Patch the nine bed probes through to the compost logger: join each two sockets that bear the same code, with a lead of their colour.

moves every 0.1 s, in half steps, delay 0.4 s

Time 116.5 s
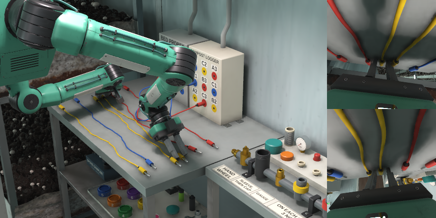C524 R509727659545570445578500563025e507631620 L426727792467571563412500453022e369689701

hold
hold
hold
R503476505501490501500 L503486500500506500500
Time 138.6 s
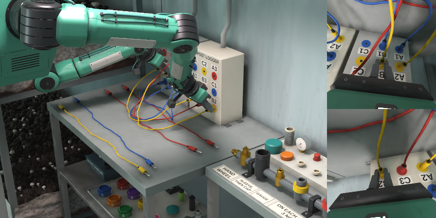C524 R538714724553577535445500584014e509611634 L500697782558571540444500583014e380680734

R481482486500506500500 L482480490500498500500
R467466471499514499500 L463468478500494500500
R453464453500526497500 L436470478500482500500
R446476438500534497500 L416482484500470500500
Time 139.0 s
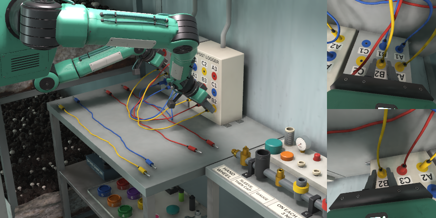C524 R538714724554576536445500584029e509611633 L500697782558571540444500583029e380681734

R442486432500540497500 L406496491500464500500
R445490432499540499500 L406506497500462500500
R448494432499540499500 L405514501500462500500e455518457
R447496431500540497500 L405516501500460500500e455514457
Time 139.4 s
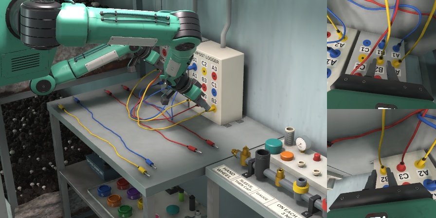C524 R531708717559576528457500590029e511608630 L490692778554571545437500577029e373684729

R444496431498542496500 L405518501500460500500
R444494431498542496500 L404518500501460501500
R445494432499540499500e496518502 L404518500501462501500
R445496429499540499500 L404516500500462500503
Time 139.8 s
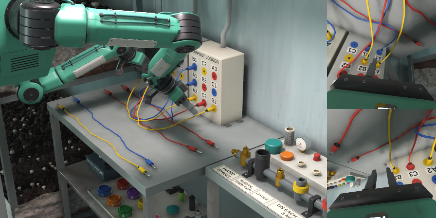C524 R520706703565575510484501599029e511610628 L471694778541571557419500558029e363688719

R445496432500540497500 L404516500500462500500
R444498431500540497500 L404518500501462501500
R442496432499540499500 L405518498501462501500e468500461
R442498432497540497500 L404518497500462500500e471498463
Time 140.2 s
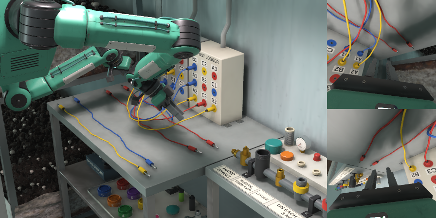C524 R508706689566574490513501599029e510614627 L451698778524571567406500533029e355691709

R442498432498540496500e494516500 L404516497500462500500e474498463
R442502432500540497503e497508503 L404518497500462500500e477498463
R443502435500540497500e497500506 L406516497500462500500e478496464
R444506437499538499500e498496511 L409516497501462501500e481496467
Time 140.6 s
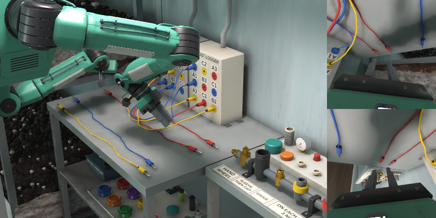C524 R497705675562573472540501591029e509620625 L432701778505571571400500507032e347691700

R452506446499532499500e498490514 L423512496501468501500
R465504461499524499500e499500504 L443510498500478500500
R480502477499514499500e500506497 L469504499500488500500
Re500504497
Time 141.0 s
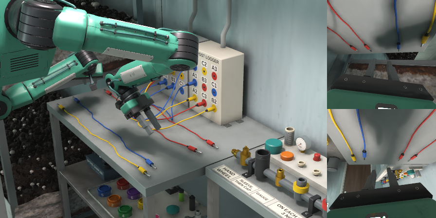C524 R485706661553572455565500576032e509621626 L412705778486571569402501479032e342690692

L499498499
hold
R499502499 L497504500
R504522493 L495522509
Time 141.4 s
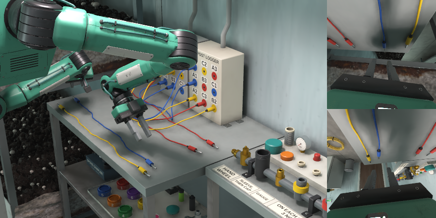C524 R479707654547571447575500566032e508621626 L402707778476571567406500466032e340690689

R511544485501496501500 L491542519
R516560479 L490556523
R514562481500496500500 L488560522
R509554487 L491554516
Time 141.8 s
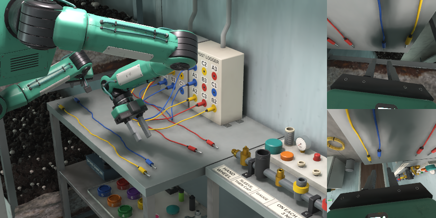C524 R479708654546571447575500566032e508622626 L402708778476571567406500466032e340690689

R504542493501498499500 L495542509
R501534496 L499534501
R500532497 L499530499e497500506
R499520499 L497518497
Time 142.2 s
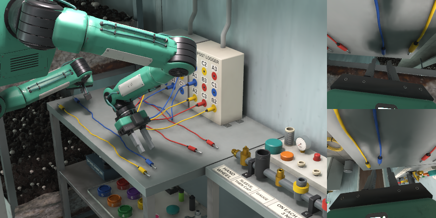C524 R482720650548571448573501568032e507628624 L400720783476571567406500466032e338690691

L499506499
hold
R497500500501498501469 L499500499499500501468
hold
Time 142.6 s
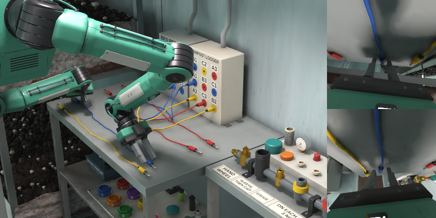C524 R483727650548571448573500568031e505631625 L400727783476571567406500466032e337689691

hold
hold
hold
hold
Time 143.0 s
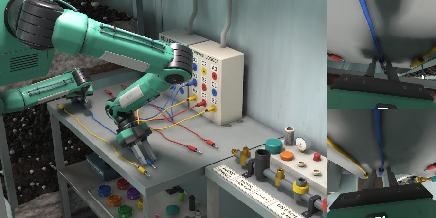C524 R483727650549571449573499569014e505631625 L400727784476571567406500466014e338689691

R504480504499494501500 L507476501500508500500
R511462512499486501500 L521450503500516500500
R518448524500478500500 L538434502500524500500
R520448529500474500500 L551434497500528500500e502502528
R526454534500472500500 L565442491500532500500
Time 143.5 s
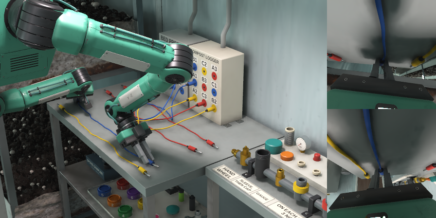C524 R483726650549571450571500570013e505630625 L401726784477571567405500468013e337690692

R530462538501472499500 L573452487500532500500
R531468544501470499500 L584458481499536499500
R532470548500470500500 L591460476500538497500
R534472549500468500500 L595462472501538499500
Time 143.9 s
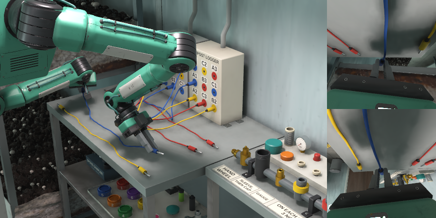C524 R487717656557571459558500581013e508621627 L411713783490571570401499487013e337690696

R537472552500466500500 L598464472500538500500e533502538
R538474553501466499500 L598466472500540500500e536502543
R539476556501466499500 L598468472499540499500e541500542
R536476556500464500500 L599468470499540499500e546498538
